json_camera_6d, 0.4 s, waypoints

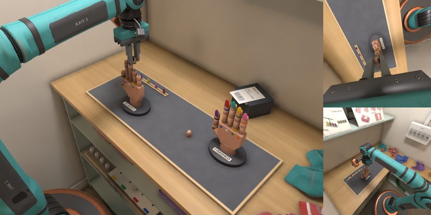R -98 -172 979, 0 75 66, -78 41 -47, 17. Camera 1604, 0 -75 -66
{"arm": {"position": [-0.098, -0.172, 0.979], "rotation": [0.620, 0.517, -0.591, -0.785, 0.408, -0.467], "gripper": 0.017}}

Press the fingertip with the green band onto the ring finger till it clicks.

{"arm": {"position": [-0.097, -0.161, 0.989], "rotation": [0.619, 0.517, -0.591, -0.785, 0.407, -0.466], "gripper": 0.000}}
